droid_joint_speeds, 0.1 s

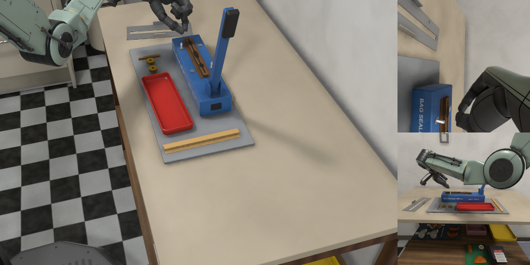R joints -55 27 72 -52 -78 10, 586 391 126, 36 -62 -70, 86 50 0, 0, tips 20 46 145, 23 64 146, 8 53 87, -13 48 78. Torso joints 711. Camera 263 -754 838, 22 69 -69, 95 -31 -1

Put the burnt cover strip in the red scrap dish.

[0.06, 0.20, -0.39, -0.25, -0.44, 0.51, 0.91, 0.000, 0.000, 0.000, 0.000, 0.000, 0.000, 0.000, 0.000, 0.000, 0.000, 0.000, 0.000, 0.000]
